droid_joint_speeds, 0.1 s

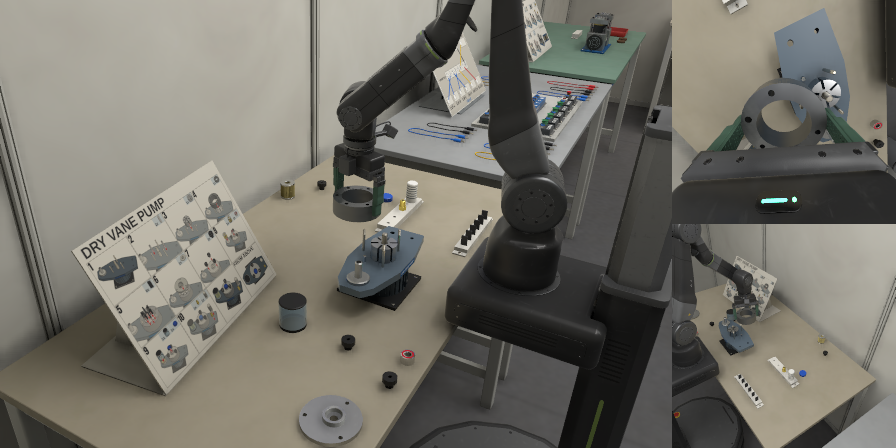R joints -16 24 110 0 46 123, 423 33 189, 1 0 -100, -96 29 -1, 107. Torso joints 525. Base. Camera -133 1116 799, 43 -76 -48, -87 -50 1

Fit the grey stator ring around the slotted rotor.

[-0.20, -0.26, 0.27, -0.05, 0.00, 1.58, 0.13, 0.000, 0.000, 0.000, 0.00]
